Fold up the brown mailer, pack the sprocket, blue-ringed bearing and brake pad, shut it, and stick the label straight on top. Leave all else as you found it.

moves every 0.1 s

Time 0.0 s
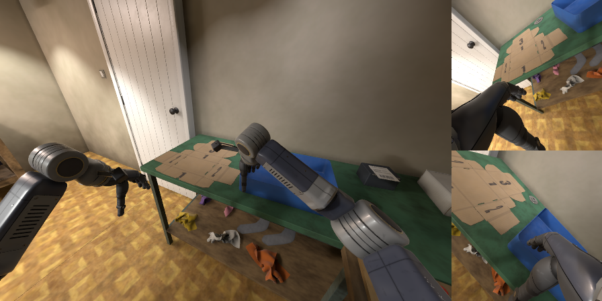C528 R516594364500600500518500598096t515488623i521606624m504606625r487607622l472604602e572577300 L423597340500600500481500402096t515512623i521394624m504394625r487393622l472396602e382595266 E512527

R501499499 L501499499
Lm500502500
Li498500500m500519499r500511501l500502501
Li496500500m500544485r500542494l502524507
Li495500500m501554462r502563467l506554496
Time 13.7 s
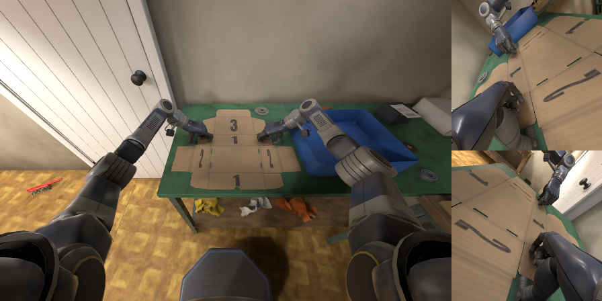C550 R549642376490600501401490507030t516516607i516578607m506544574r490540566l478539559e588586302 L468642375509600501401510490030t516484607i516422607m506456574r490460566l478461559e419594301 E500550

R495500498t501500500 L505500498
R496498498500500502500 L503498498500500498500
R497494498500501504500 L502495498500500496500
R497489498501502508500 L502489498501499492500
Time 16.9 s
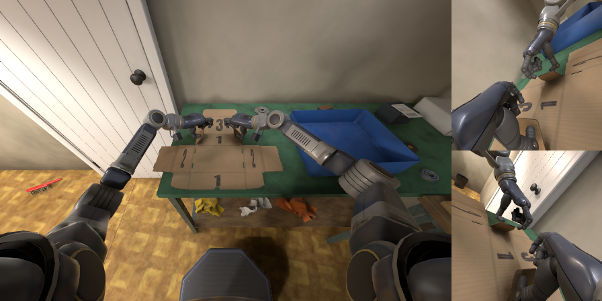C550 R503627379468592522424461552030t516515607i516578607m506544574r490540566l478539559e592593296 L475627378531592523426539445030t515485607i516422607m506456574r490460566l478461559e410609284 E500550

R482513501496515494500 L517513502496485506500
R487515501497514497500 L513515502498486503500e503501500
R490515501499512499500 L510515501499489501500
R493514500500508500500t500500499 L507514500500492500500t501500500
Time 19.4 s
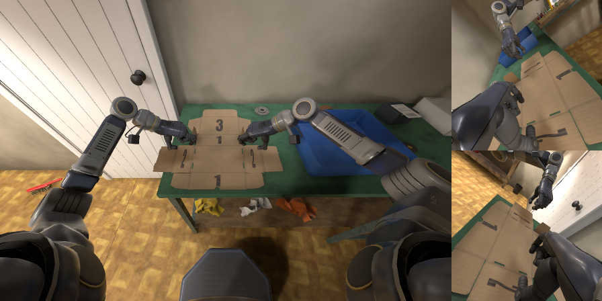C550 R524619346486599503402486514030t516516607i516578607m506544574r490540566l478539559e608580287 L455619345514599503403514483030t516484607i516422607m506456574r490460566l478461559e395601276 E500550

R515516465499493497500e513505480 L486516464499506504500e491510475
R512520466499496498500 L488520465499504502500e495515472
R510523468 L490523468
R509523471 L491523471
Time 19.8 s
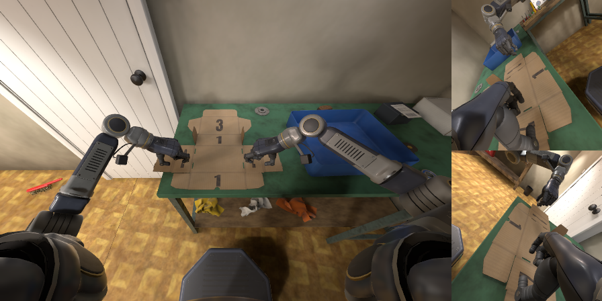C550 R530628332489599501401489507030t516516607i516578607m506544574r490540566l478539559e614584276 L449628330511599502401511489030t516484607i516422607m506456574r490460566l478461559e393608263 E500550

R507517478 L494517479
R504511486 L496511486
R502506494 L498505493
hold
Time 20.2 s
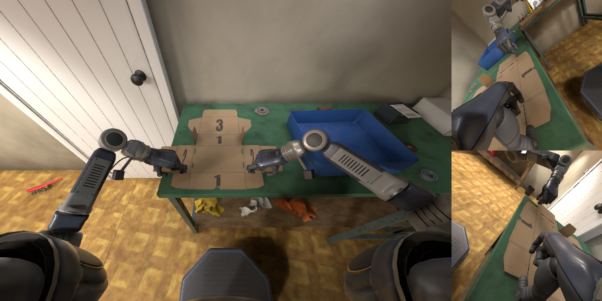C550 R533634325489599501401489507030t516516607i516578607m506544574r490540566l478539559e616588270 L447634324511599502401511489030t516484607i516422607m506456574r490460566l478461559e394613256 E500550

hold
R500499499
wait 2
R500499499
R500499498 L500499498
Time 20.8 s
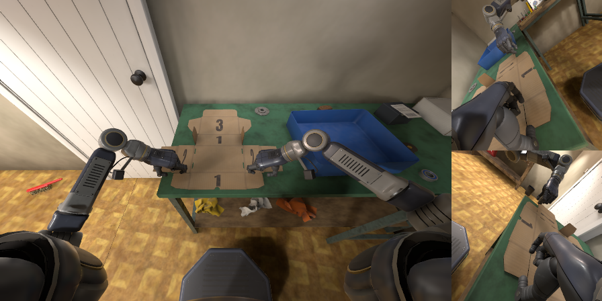C550 R533634325490599500401490507030t516516607i516578607m506544574r490540566l478539559e616587270 L447634323511599501401511489030t516484607i516422607m506456574r490460566l478461559e394613256 E500550

hold
hold
R500499499 L500500499
hold
R500502500 L500503499
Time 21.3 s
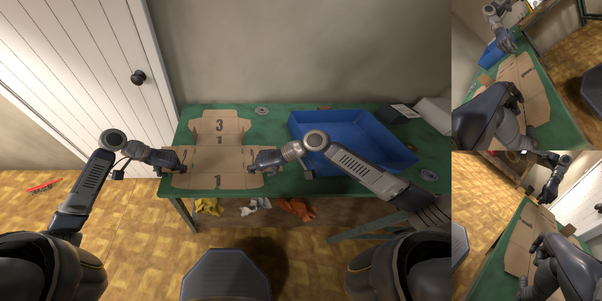C550 R533634325490599500401490507030t516516607i516578607m506544574r490540566l478539559e617587270 L447634323511599501401511489030t516484607i516422607m506456574r490460566l478461559e394613255 E500550

R498508500 L501508499
R497513499e498504502 L502513499
R497517499e497505502 L503517500
R498516499 L503516500
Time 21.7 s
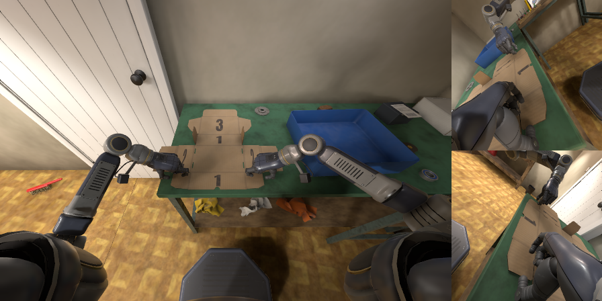C550 R532640325490599500401490507030t516516607i516578607m506544574r490540566l478539559e616589270 L448640323511599501401511489030t516484607i516422607m506456574r490460566l478461559e396615254 E500550

R498510499 L502510499
R497505499 L502505499
R496501499 L504501499
R495500499 L506500499
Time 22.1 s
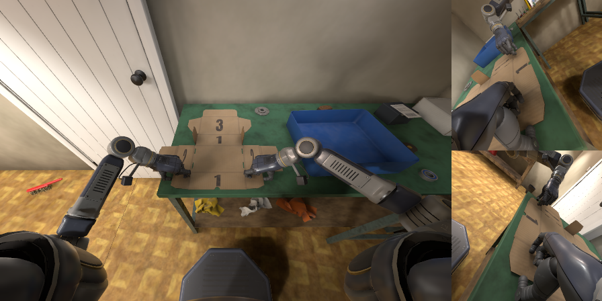C550 R530642325490599500401490507030t516516607i516578607m506544574r490540566l478539559e615591271 L450642323510599501401511489030t516484607i516422607m506456574r490460566l478461559e397616254 E500550

R495500500t500499500 L506500499
R496498500 L504498499
R497496499501500502500 L503496499500500498500
R498492499501501505500t499502499 L502492499500499495500e499499499
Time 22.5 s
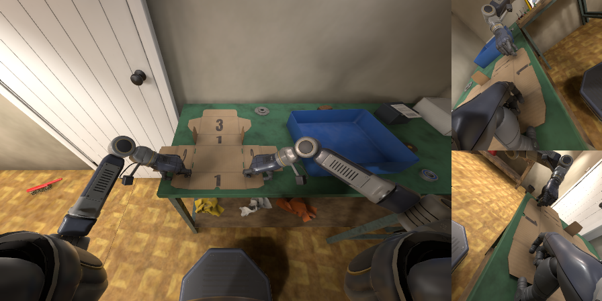C550 R529641325488599501401488507032t516514608i516578607m506544574r490540566l478539559e615591271 L450641323512599501401512489032t516486607i516422607m506456574r490460566l478461559e397616254 E500550

R498487500501502510500 L502487499501497490500t500498499e501503494
R497482499502504515500t499503499 L503482500502496486500e505507490
R496477500503506517500 L505478500503494483500t500497499e509511489
R493476500503507518500t500504499 L507476500503493481500e512513487
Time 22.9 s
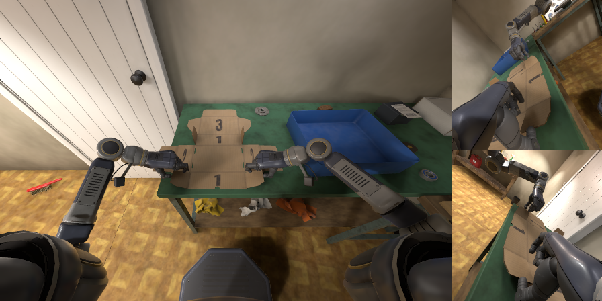C550 R528633326468595505406468513032t516514607i516578607m506544574r490540566l478539559e615597263 L451633324532595506407532482032t516486607i516422607m506456574r490460566l478461559e399619250 E500550

R490477500503507519500 L510477500503493481500t499496498e515514487
R486480500503507519500t500504499 L514480501504494482500e518516488
R483484500504507518500 L517483501504494482500e522518487
R479489500503507513500 L521489501503492486500e524517487
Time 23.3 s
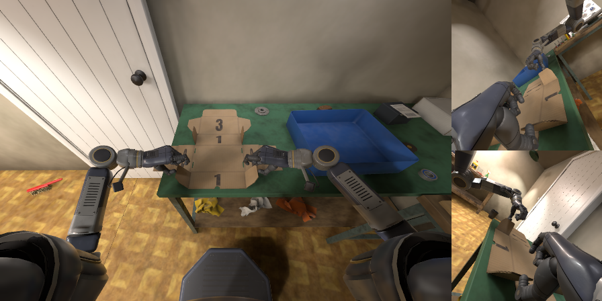C550 R522623327446583514420444521027t516519606i516578607m506544574r490540566l478539559e611607253 L458623325554583516421556476027t516481606i516422607m506456574r490460566l478461559e406625245 E500550

R474495501502509506500 L525495502502490493500
R473501502500511499500t500498500 L527501503500489501500t500502501
R475507504497513494500t499495501e510482517 L525506504497488506500t500505501
R477506504496513492500t500496501e512474527 L524505504496487508500t500504501
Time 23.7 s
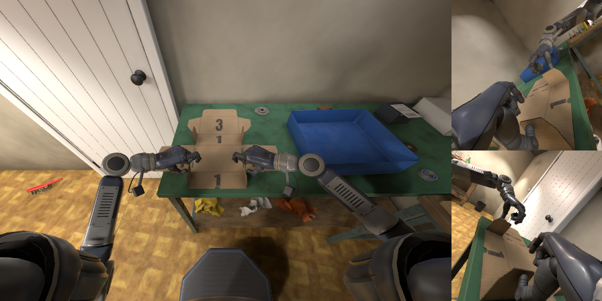C550 R512625328453586521422448536029t516517606i516578607m506544574r490540566l478539559e612606255 L468624327547585522424552462029t516483606i516422607m506456574r490460566l478461559e414630241 E500550

R478504501496513491500e501487527 L521504502496487509500
R478505500496513491500t500498500e487507524 L520506501495487509500
R480508501495513492500 L519509501495487509500
R483512503495514493500 L517512502495486508500
